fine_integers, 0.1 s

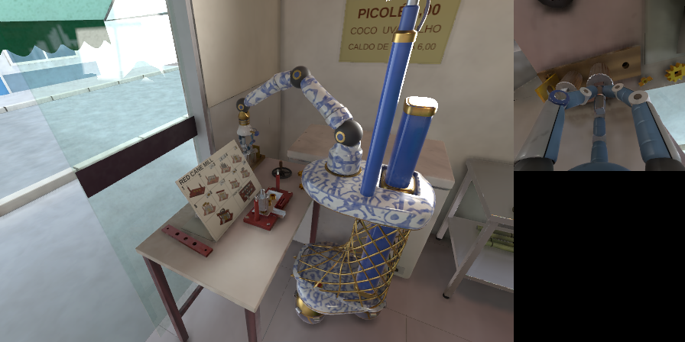R 607 -67 151, 1 0 -100, 71 71 0, 9, tips 0 -12 146, 11 7 145, -10 6 145. Base. Camera -50 1011 772, 41 -74 -53, -89 -46 -4
60718,-6665,15079,12024,28949,-39,872,0,-1195,14551,1135,719,14544,-1004,601,14541,0,0,0

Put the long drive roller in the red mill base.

57100,-5037,17150,11644,29106,-38,3589,0,1880,12263,-2544,-1492,10953,2583,-1497,10953,7,-3,1
